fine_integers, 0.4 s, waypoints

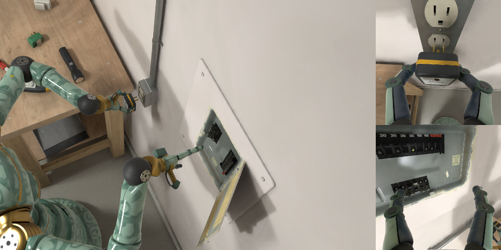R 510 -185 1363, 87 0 -49, -49 0 -87, 83, tips 0 -50 96, 0 49 97. L 496 159 1061, 83 0 -56, 0 -100 -1, 39, tips 0 24 96, 0 -26 96. Camera 230 -439 2383, 28 30 -91, 88 -45 13
50964,-18517,136281,-15814,15760,-9166,8320,0,-4952,9644,0,4901,9686,49577,15932,106070,-27653,32,-14784,3914,0,2420,9568,0,-2584,9633

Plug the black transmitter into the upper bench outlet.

51170,-18536,136196,-15821,15771,-9156,8320,0,-4950,9645,0,4898,9687,49003,15931,108444,-27666,26,-14759,2423,0,-943,7823,0,2073,6527
